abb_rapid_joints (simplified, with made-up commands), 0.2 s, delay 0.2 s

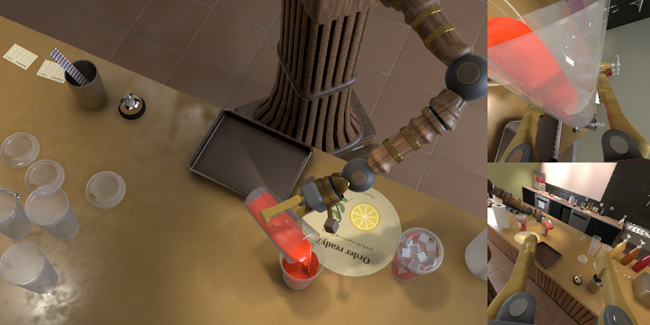R joints 147 70 38 132 13 -20 89, 395 -120 509, 28 95 -15, 96 -29 -1, 100. L joints 104 103 48 93 17 -8 153, 439 617 217, 90 -2 -43, 43 -3 90, 85. Torso joints 600. Camera 655 1018 1468, -15 -40 -90, -93 37 -1
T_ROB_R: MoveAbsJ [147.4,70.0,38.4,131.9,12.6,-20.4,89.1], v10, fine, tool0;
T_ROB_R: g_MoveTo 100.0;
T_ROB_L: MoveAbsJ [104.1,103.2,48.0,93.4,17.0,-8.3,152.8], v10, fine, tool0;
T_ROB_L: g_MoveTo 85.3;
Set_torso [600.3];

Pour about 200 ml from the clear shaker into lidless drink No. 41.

T_ROB_R: MoveAbsJ [147.4,70.1,38.3,131.9,12.6,-20.5,89.0], v10, fine, tool0;
T_ROB_L: MoveAbsJ [103.8,103.2,48.2,92.2,18.0,-11.1,154.8], v30, fine, tool0;
T_ROB_L: g_MoveTo 74.0;
